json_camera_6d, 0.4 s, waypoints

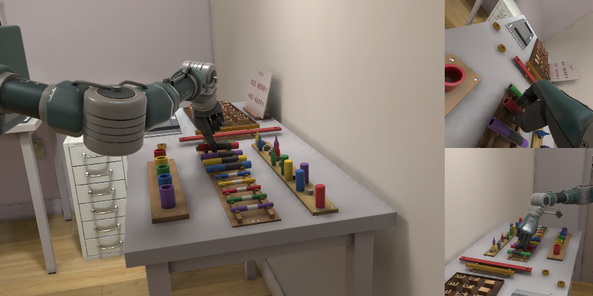R -26 -6 1163, 31 89 32, -18 -28 94, 5, tips 15 32 124, 16 59 125, 7 44 66, -9 40 59, -21 39 53. Base. Camera 1177, -7 -95 -30
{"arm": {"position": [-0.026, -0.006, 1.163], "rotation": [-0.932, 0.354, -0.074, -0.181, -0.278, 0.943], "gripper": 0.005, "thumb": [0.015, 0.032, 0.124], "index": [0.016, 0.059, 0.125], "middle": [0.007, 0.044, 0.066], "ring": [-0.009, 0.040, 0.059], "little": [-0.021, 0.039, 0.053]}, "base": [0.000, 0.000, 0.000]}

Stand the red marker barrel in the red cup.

{"arm": {"position": [-0.034, -0.032, 1.151], "rotation": [-0.989, 0.147, -0.032, -0.085, -0.367, 0.927], "gripper": 0.000, "thumb": [0.016, 0.042, 0.121], "index": [0.017, 0.048, 0.122], "middle": [0.007, 0.045, 0.063], "ring": [-0.010, 0.042, 0.057], "little": [-0.021, 0.040, 0.052]}, "base": [0.000, 0.000, 0.000]}
